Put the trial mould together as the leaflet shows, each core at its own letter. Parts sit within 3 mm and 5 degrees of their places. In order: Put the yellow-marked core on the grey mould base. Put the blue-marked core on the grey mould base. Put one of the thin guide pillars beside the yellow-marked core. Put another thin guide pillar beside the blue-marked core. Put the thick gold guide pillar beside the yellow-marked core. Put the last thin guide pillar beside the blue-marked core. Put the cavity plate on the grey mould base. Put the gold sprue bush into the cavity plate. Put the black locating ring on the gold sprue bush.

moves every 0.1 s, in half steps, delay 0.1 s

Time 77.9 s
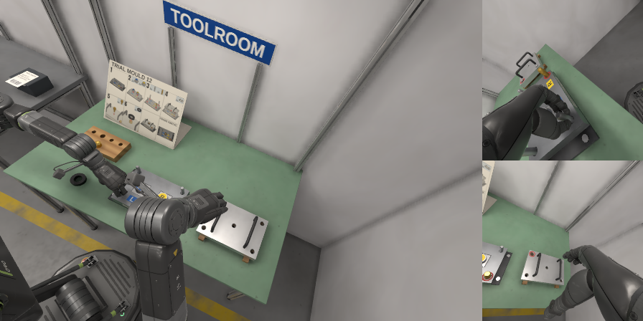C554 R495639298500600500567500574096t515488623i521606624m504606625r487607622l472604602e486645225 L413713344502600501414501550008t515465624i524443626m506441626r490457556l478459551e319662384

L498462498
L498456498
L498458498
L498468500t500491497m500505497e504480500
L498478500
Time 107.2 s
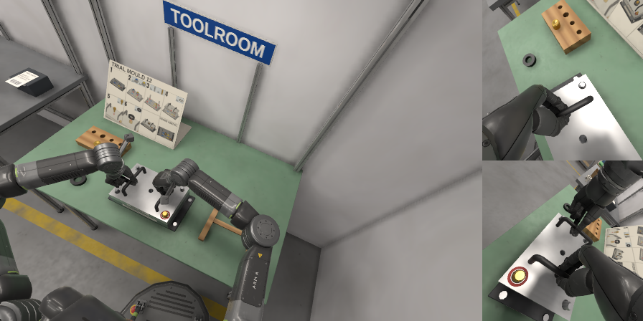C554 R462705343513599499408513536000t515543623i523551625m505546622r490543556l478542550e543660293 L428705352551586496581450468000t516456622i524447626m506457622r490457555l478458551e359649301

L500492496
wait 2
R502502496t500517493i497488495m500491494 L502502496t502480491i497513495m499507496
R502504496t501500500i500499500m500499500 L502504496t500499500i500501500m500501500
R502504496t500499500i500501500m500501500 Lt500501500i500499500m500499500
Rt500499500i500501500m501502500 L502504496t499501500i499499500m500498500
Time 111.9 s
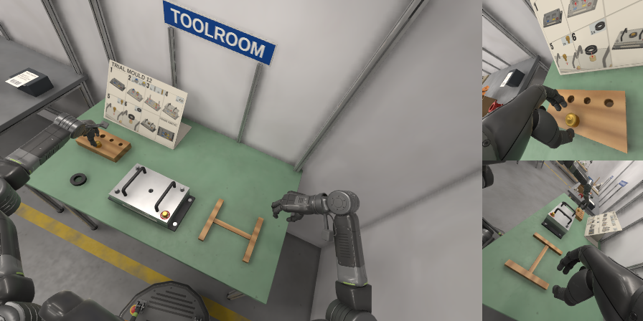C554 R569674315500600500407500537029t515525624i523569626m506569625r490540566l479539560e598654239 L370712405500600500531500405044t515483624i524424625m506423625r490460566l479461559e363655304

hold
L498502498
L498506498
L498516498
L498522500500498498500
L498526500
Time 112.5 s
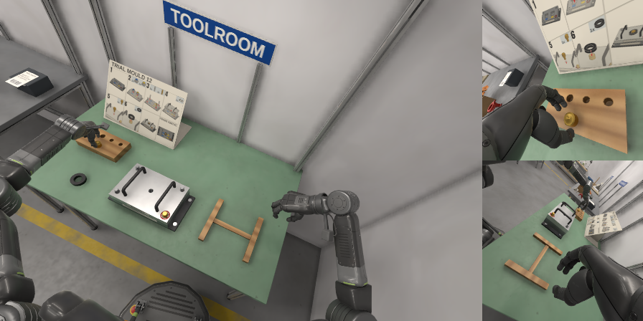C554 R569674315500600500407500537029t515525624i523569626m506569625r490540566l479539560e598654239 L370714405500600499531500405044t515483624i524424625m506423625r490460566l479461559e363656304

L498526498t500497500i500503500m500503500
L498518498502500500500t500495500i500505500m500505500
L498510498t500495500i500505500
L500504498t500496500i500505500m500505500
Lt500496500i500505500m500505500
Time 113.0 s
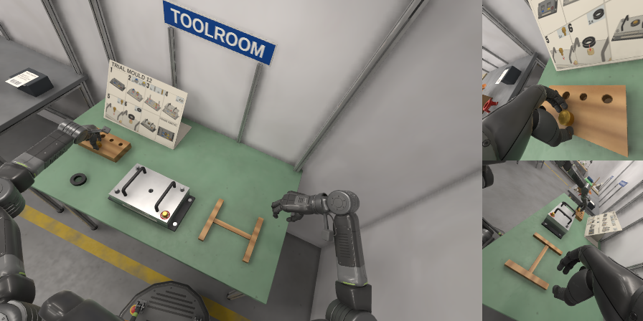C554 R569674315500600500407500537029t515525624i523569626m506569625r490540566l479539560e598654239 L370720405501600500532500405035t515478624i524429625m506428625r490460566l479461559e364659304

Lt500496500i500505500m500505500
Lt500496500i500505500m500505500
Lt500496500i500505500m500505500
Lt500501500i500501500m500502500
Lt500496499i499502499m500501499
Lt501491498i499504499m500502499r500500497l500499498
Lt501489497m500503498l501500497
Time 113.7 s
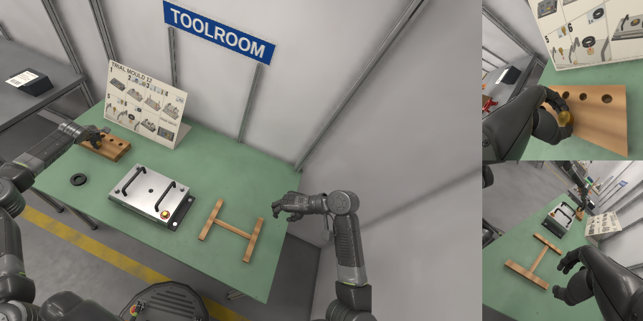C554 R569674315500600500407500537029t515525624i523569626m506569625r490540566l479539560e598654239 L370720405501600500532500405025t515475624i524435625m506434625r490460566l479461559e364659304

Lt501489498i500505499m500504499r500500497l501499497
Li499506499m500505499r500500497l501499498
L498488498i499506498r500500497l501500498
L498474498m500505498r500500497l500500498e498482498
L500444498
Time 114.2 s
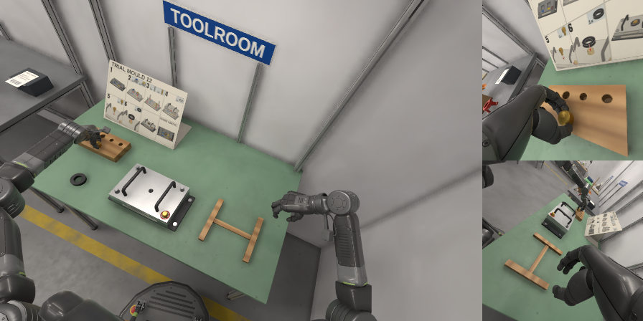C554 R569674315500600500407500537029t515525624i523569626m506569625r490540566l479539560e598654239 L370720405500600500532500405024t515473624i524435626m506435626r490460561l479460556e364659304

L504412496r500499497l500500498
L514386488
L529374477l500499498
L547382459e480446482
L569400444r499499499
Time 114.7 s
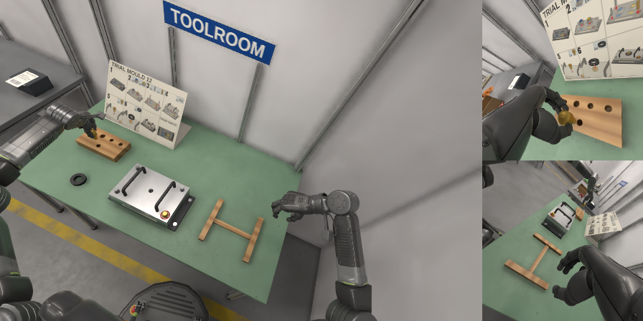C554 R568674315500600500407500537029t515525624i523569626m506569625r490540566l479539560e598654239 L373695402501600500532500405023t515474625i524435625m506435625r490459558l479459552e361649302

L588428430
L600456422m500504499r500499499l500499499
L606476417
L606488415498500500500e502484498
L610496413r499499499e510482504
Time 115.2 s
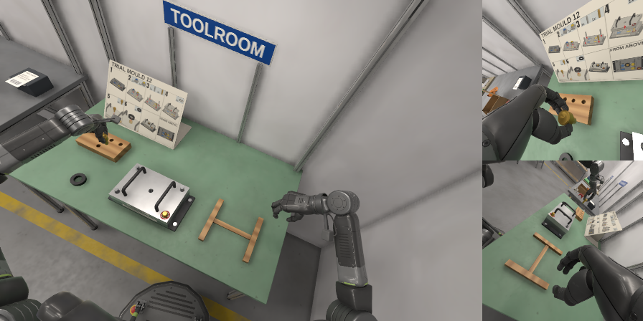C554 R569674315500600500407500537029t515525624i523569626m506569625r490540566l479539560e598654239 L397682384500600501532501405024t515474625i524435625m506435625r490458556l478458551e356642297

L610500413
L610500413
L608502413
L608512415e545486531
L606526417e559488537
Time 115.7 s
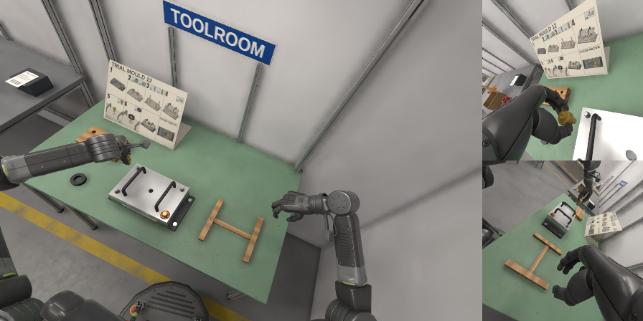C554 R569674315500600500407500537029t515525624i523569626m506569625r490540566l479539560e598655239 L425682362500600501532501405024t515474625i524435625m506435625r489457556l478458551e361639300

L594548426e557502537
L571570442e549518533
L545572461
L518554482
L502532494
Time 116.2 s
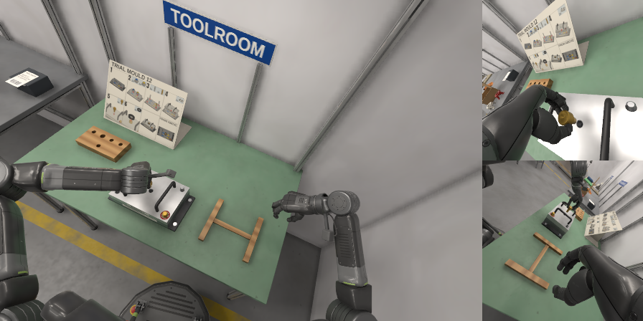C554 R569674315500600500407500537029t515525624i523569626m506569625r490540566l479539560e598655239 L443695348500600500532500405024t515474625i524435625m506435625r489457556l478458551e373640309

hold
hold
hold
hold
hold
hold
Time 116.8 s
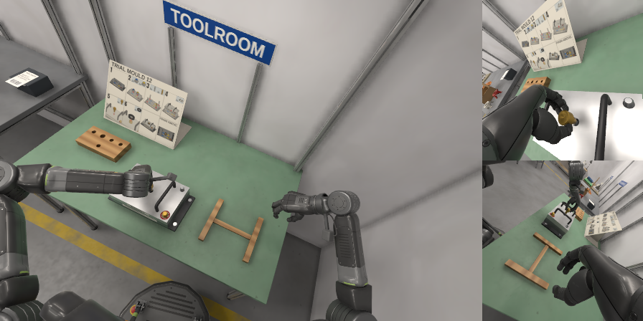C554 R569674315500600500407500537029t515525624i523569626m506569625r490540566l479539560e598654239 L444700348500600500532500405024t515474625i524435625m506435625r489457556l478458551e374642309

L496498498
hold
hold
L498498500
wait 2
L498502498498500502500
L500508498496500504500
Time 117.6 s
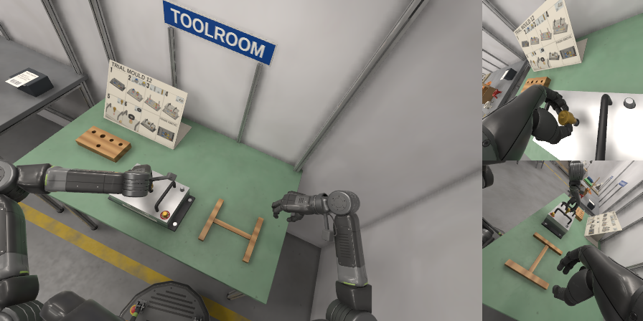C554 R569674315500600500407500537029t515525624i523569626m506569625r490540566l479539560e598654239 L444700348500600500532500405024t515474625i524435625m506435625r489457556l478458551e374643309

L500512498
L498512498
L498512498
L498514498t500489497i500505499r500499500
L498516498
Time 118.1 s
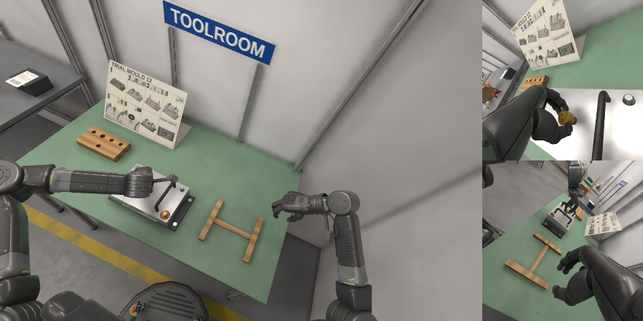C554 R569674315500600500407500537029t515525624i523569626m506569625r490540566l479539560e598654239 L444703348498600498532499405024t515474625i524435625m506435625r489457556l478458551e375644310

L498518498
L498518498
L498516498
L498512498
L498510498
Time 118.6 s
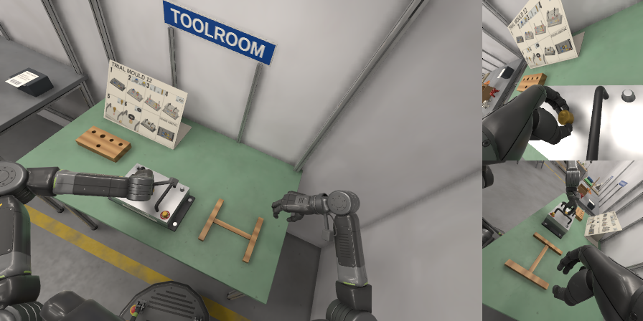C554 R569674315500600500407500537029t515525624i523569626m506569625r490540566l479539560e598654239 L444709348498600498532499405023t515473624i525435626m506434626r490457556l478458551e375647311

hold
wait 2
Lt500495499i499503499m500503499
L498496498t500501500i500500501m500500501
L498482500i500499500m500499500
L494464500500502500500e492476494
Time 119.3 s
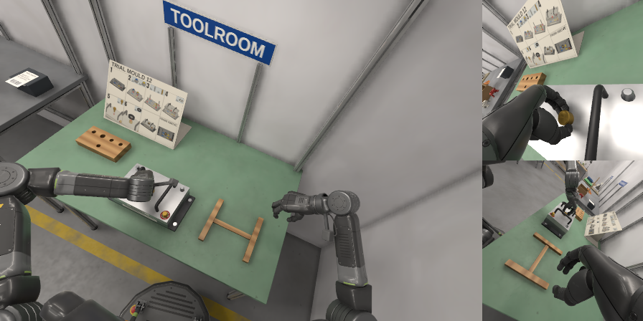C554 R569674315500600500407500537029t515525624i523569626m506569625r490540566l479539560e598654239 L444709348498600498532499405025t515474624i524434626m506434626r490457556l478458551e375647311

L478436503500506500500t500500499i500499499m500499499
L454416507500512500500t500502500i500496500m500497500r500501501l500500501
L420424512500516498500t500508500i500491500m500492500r500502503l501502503
L390444517500520498500t500513501i499487500m500487500r501503505l501503504
L373468521500524498500t500516500i499484500m500484500r500501506l500501504
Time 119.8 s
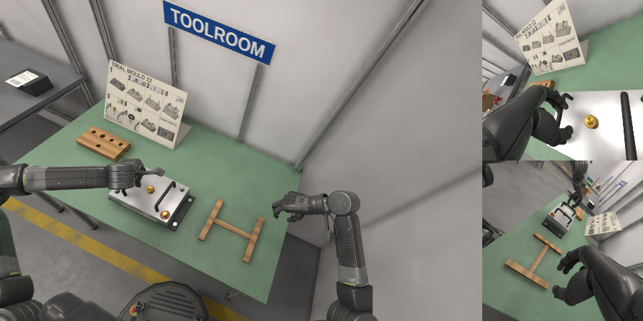C554 R569674315500600500407500537029t515525624i523569626m506569625r490540566l479539560e598654239 L432693350499600498523499403036t515479624i524428626m506428626r490459558l478459553e365641304

L367482523500528500500t500516500i499484500m500484500l500500503
L365490523502530500500t500510500i500490500r500501503l500500503
L365496523502530498500r500501503
L365502523500530498500r500500502
L365508523500530500500r500500502l501500501
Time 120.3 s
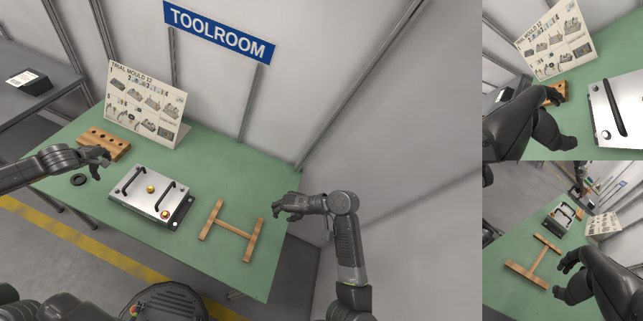C554 R569674315500600500407500537029t515525624i523569626m506569625r490540566l479539560e598654239 L402690355499600499501499400071t515497625i524410626m506410626r490460564l478461558e341647281

L371526523502530500500l501500501
L379546521502530500500r500500501
L398574518502528500500l500500501
L420596514502524500500
L448608509502520500500
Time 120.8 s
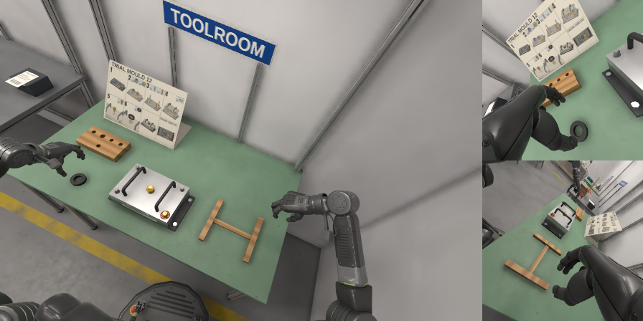C554 R568673315500600500407500537029t515525624i523569626m506569625r490540566l479539560e598654239 L368702361500600499473499404072t515497625i524410626m506410626r490460566l479461559e334652266

L470606503502516500500
L488580500502510500500
L496550498
L502522500500502500500
hold
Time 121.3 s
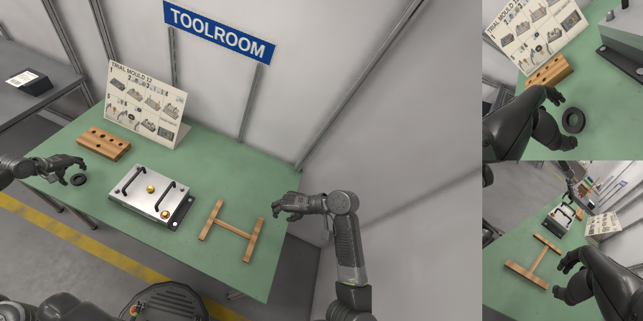C554 R568673315500600500407500537029t515525624i523569626m506569625r490540566l479539560e598654239 L362722362500600500464500407072t515497625i524410626m506410626r490460566l479461560e334655267

L502498498
hold
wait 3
L504498498
hold
hold
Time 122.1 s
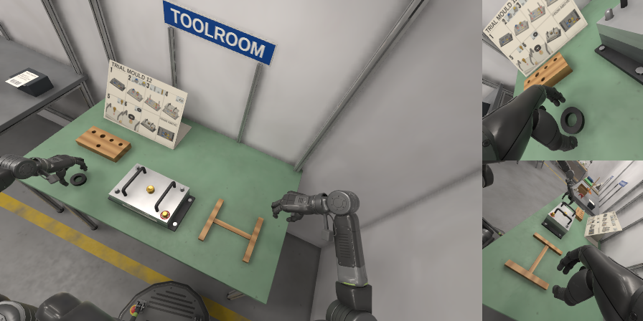C554 R568673315500600500407500537029t515525624i523569626m506569625r490540566l479539560e598654239 L363723362501600500464500407072t515497625i524410626m506410626r490460566l479461560e334655268

hold
L500502500
L500510500
L500520498502500502500
L502526498t500498500i500502500m500503500
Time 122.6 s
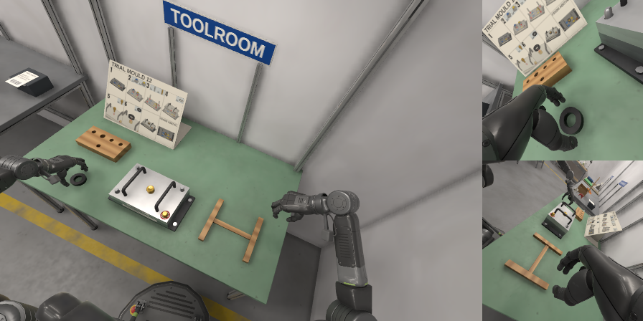C554 R568673315500600500407500537029t515525624i523569626m506569625r490540566l479539560e598654239 L363725362500600500463500407072t515497625i524410626m506410626r490460566l479461560e335656268

L502522498t500496500i500504500m500505500
L500514498
L500506498t500496500i500504500m500505500
Lt500496500i500504500m500505500
L500498500i500504500m500505500
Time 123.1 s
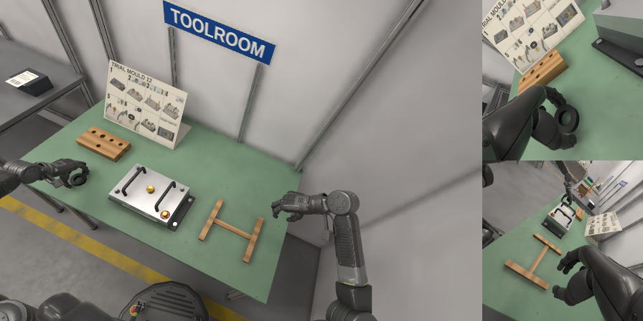C554 R568673315500600500407500537029t515525624i523569626m506569625r490540566l479539560e598654239 L363729362500600500463500407063t515493625i524414626m506415626r490460566l479461560e335657269

Lt500496500i500504500m500505500
Lt500496500i500505500m500505500
Lt500496500i500505500m500500499
Lt500501500i500505500
Lt500498500i500501500m500503500
Lt501493499i500503499m500505499r500500498l500500499
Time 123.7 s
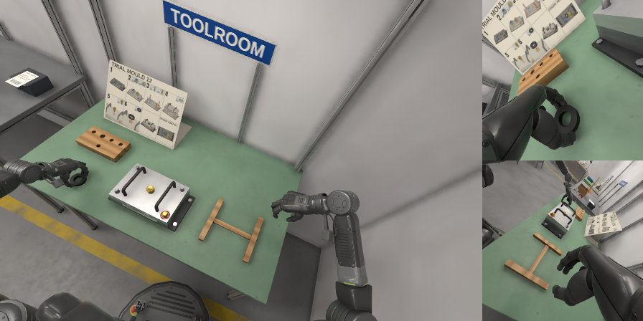C554 R568673315500600500407500537029t515525624i523569626m506569625r490540566l479539560e598654239 L363729362500600500464500407053t515489625i524421626m506420625r490460566l479461560e335657269

Lt501487499i499504499m500507499r500500497l501500497
Li499505499r500500497
L500488498t501487499i499506500m500507499r500500497l501499497
L500474498r500500497
L504446498r500500497l500500498
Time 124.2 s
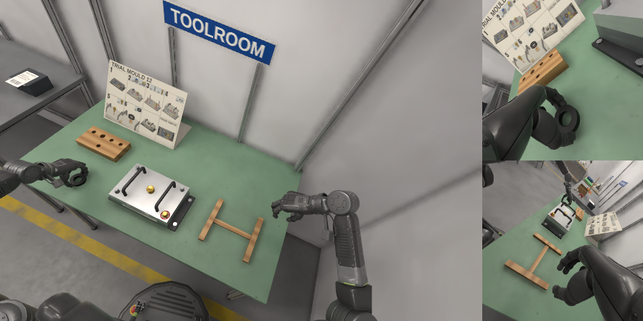C554 R568673315500600500407500537029t515525624i523569626m506569625r490540566l479539560e598654239 L363729362500600500464500407051t515488624i524421625m506422625r490460563l479460556e335656269

L510414498t500488499r500500497l500500498
L522388495
L538376493r500499497l500499498
L560382487
L584396484
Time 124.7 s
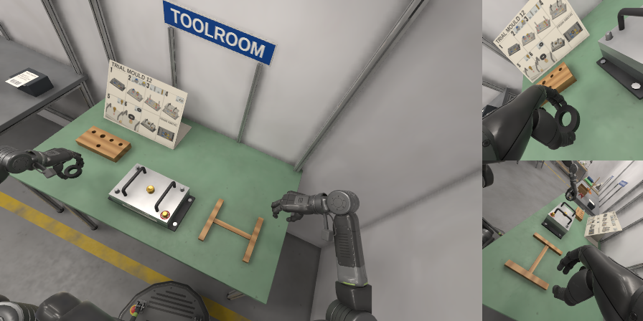C554 R568673315500600500407500537029t515525624i523569626m506569625r490540566l479539560e598654239 L366711362500600501464500407051t515488625i524422626m506422625r490460559l479460554e334654265

L604422480r500499499l500499498
L619450479
L627470477e521484549
L631486475r499499499e529482555
L631494475e535482561
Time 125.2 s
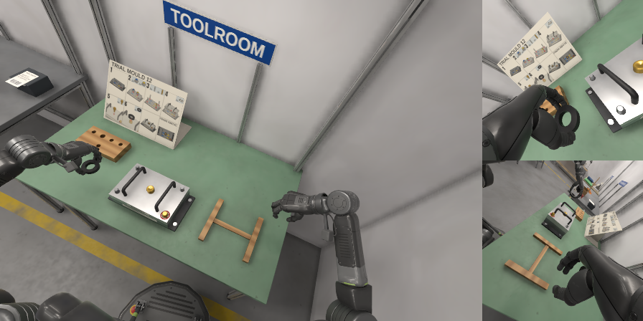C554 R568673315500600500407500537029t515525624i523569626m506569625r490540566l479539560e598654239 L390691358499600501464500407051t515488625i524422626m506422625r490459557l478458551e337651273

L633500473498500498500
L633502475
L633508475
L621522475
L605538478
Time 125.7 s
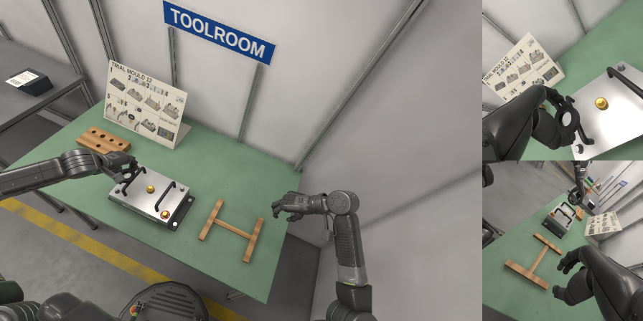C554 R569674315500600500407500537029t515525624i523569626m506569625r490540566l479539560e598654239 L428691351500600500464500407051t515488625i524422626m506422625r490458556l478458551e349648291

L574546484e549510545
L538542491e529512525
L508528494e508508506
L498512496
hold
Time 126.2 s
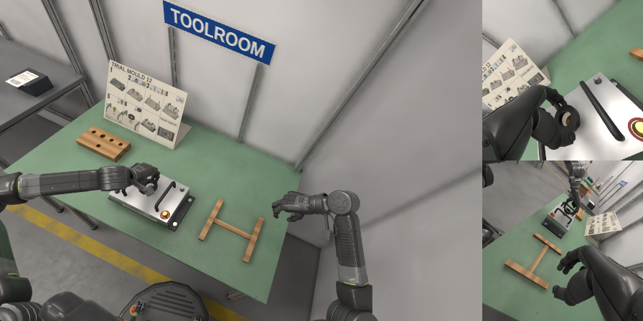C554 R569674315500600500407500537029t515525624i523569626m506569625r490540566l479539560e598654239 L444701348500600500464500407051t515488625i524422626m506422625r490458556l478458551e359650301

hold
hold
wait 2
L496496498
hold
hold
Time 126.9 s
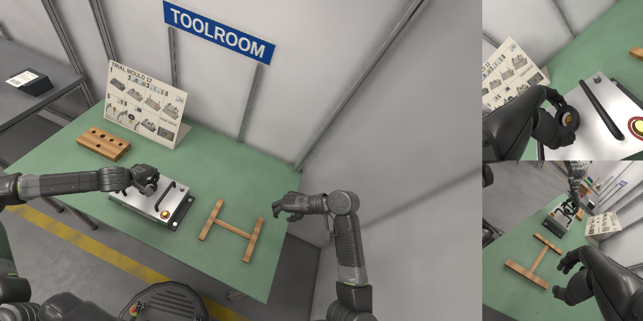C554 R569674315500600500407500537029t515525624i523569626m506569625r490540566l479539560e598654239 L444702348500600500464500407051t515488625i524422626m506422625r490458556l478458551e359650301

L498498498
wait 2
L498502498502500500500
L498506498
L498510498
L498510498
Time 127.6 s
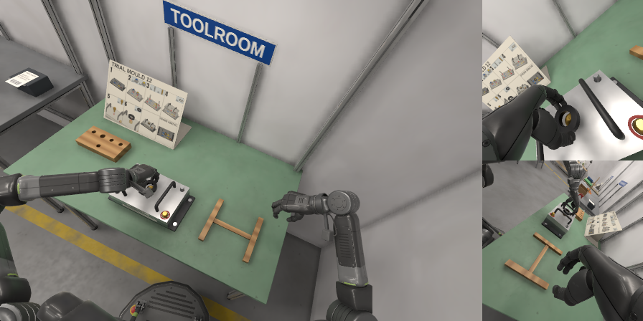C554 R569674315500600500407500537029t515525624i523569626m506569625r490540566l479539560e598654239 L444703348500600500464500407051t515488625i524422626m506422625r490458556l478458551e359651300

L498512498
L498514498
L498520498
L498522498
L498514498
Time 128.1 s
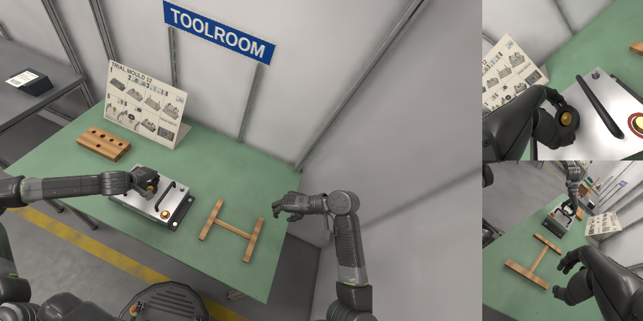C554 R569674315500600500407500537029t515525624i523569626m506569625r490540566l479539560e598654239 L444707348500600500464501407051t515488625i524422626m506422625r490458556l478458551e359653300

hold
hold
Lt500491499i500504499m500505499r500499500
L498494498t500497500i500502500m500502500
Lt500501500i500499500m500499500r500501500
L498492498r500501500
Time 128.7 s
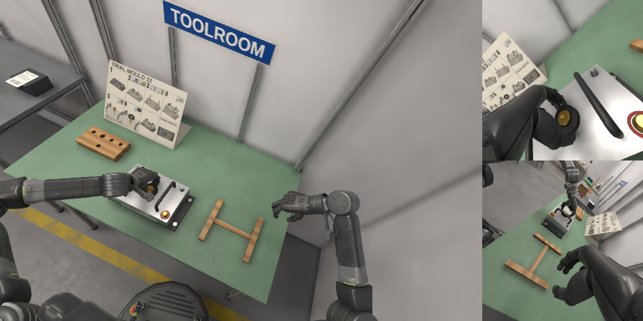C554 R569674315500600500407500537029t515525624i523569626m506569625r490540566l479539560e598654239 L444709348500600500464500407052t515488625i524421626m506421626r490457556l478458551e359654300

L500482498t500501500i500499500m500499500
L500468498
L498442498t500504500i500496500m500496500
L494418498t500509500i500490500m500490500r500501502l500501501
L490402496t500513500i500485500m500485500r500501506l501502505e492456492
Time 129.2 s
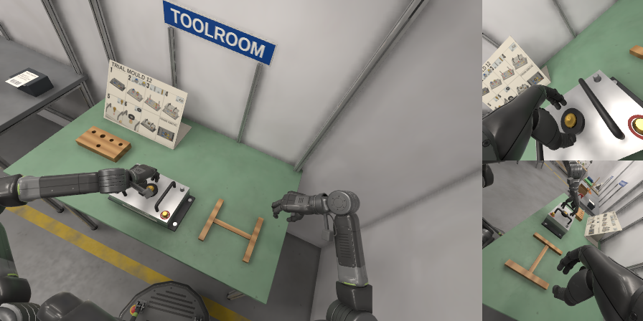C554 R569674315500600500407500537029t515525624i523569626m506569625r490540566l479539560e598654239 L444701348500600501464501407059t515492625i524418626m506418626r490458556l478458551e359652300

L482396492t500513500i500485500m500485500l500502504e490452488
L464402483l501502504
L447414475r500500502l500501504
L429448468r500500502l501500504
L423480466t500499500r500500502
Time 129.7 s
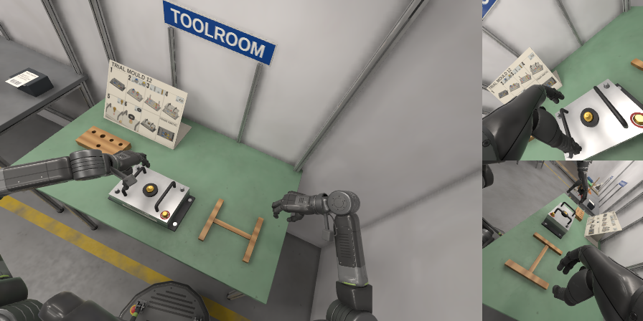C554 R569674315500600500407500537029t515525624i523569626m506569625r490540566l479539560e598654239 L437679345500600501464501407090t515506625i524401626m506401626r490460562l478461557e354642295

L437500472r500500502
L460504481r500500502
L482502492
hold
hold
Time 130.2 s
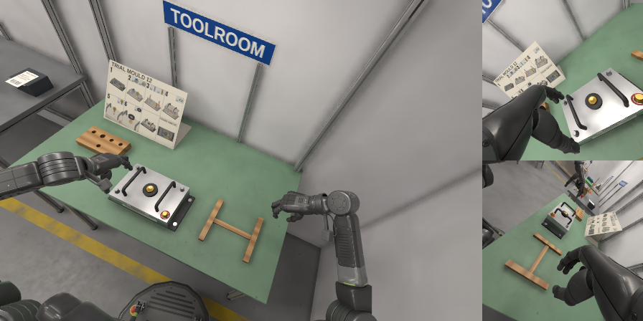C554 R568673315500600500407500537029t515525624i523569626m506569625r490540566l479539560e598654239 L424677339500600501464501407089t515505625i524401626m506401626r490460566l479461559e344645284

hold
hold
hold
hold
hold
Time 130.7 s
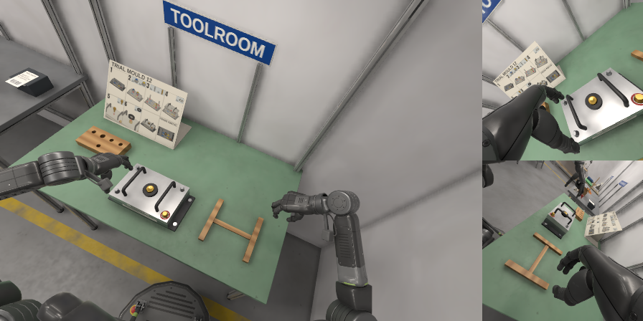C554 R569674315500600500407500537029t515525624i523569626m506569625r490540566l479539560e598654239 L424677339500600501464501407089t515505625i524401626m506401626r490460566l479461559e344645284

hold
hold
hold
hold
hold
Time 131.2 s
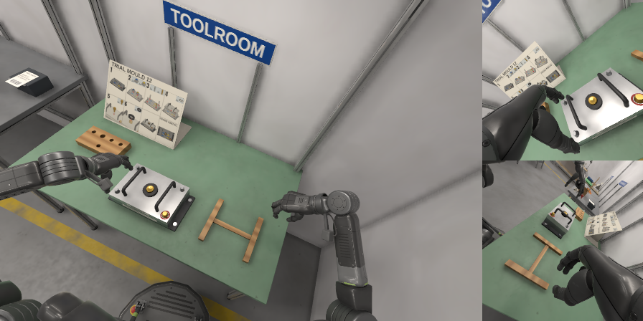C554 R569674315500600500407500537029t515525624i523569626m506569625r490540566l479539560e598654239 L424677339500600501464501407089t515505625i524401626m506401626r490460566l479461559e344645284

done
